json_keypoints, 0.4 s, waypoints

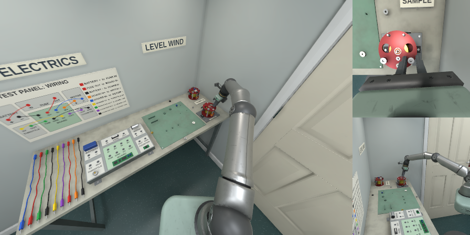R 782 -141 103, 21 17 -96, 64 -77 0, 23. Head 2 45. Camera 13 153 719, 70 3 -71, 4 -100 0
{"arm": {"points": [756.4, -161.3, 218.5, 767.9, -123.9, 103.0, 795.5, -157.4, 103.0]}, "head": [0.039, 0.792]}

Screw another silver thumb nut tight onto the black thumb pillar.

{"arm": {"points": [763.9, -169.0, 216.3, 773.2, -135.2, 101.1, 790.2, -146.3, 101.0]}, "head": [0.033, 0.789]}
